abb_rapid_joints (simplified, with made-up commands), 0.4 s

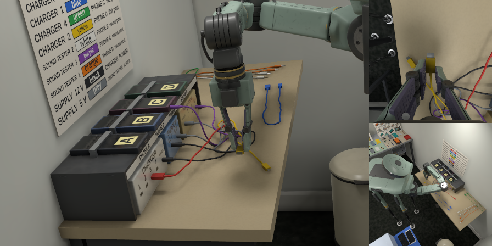R joints -10 96 -78 130 103 -96 5, 315 343 875, 0 -1 -100, 70 72 -1, 16. Torso joints 618. Base. Camera -564 892 1360, 83 -40 -38, -49 -86 -17
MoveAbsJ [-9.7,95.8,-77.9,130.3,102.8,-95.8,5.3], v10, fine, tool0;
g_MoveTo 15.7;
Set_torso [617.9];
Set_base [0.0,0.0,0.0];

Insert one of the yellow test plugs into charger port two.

MoveAbsJ [-17.4,99.3,-82.4,118.4,101.8,-92.3,36.0], v200, fine, tool0;
g_MoveTo 0.0;
Set_torso [618.8];
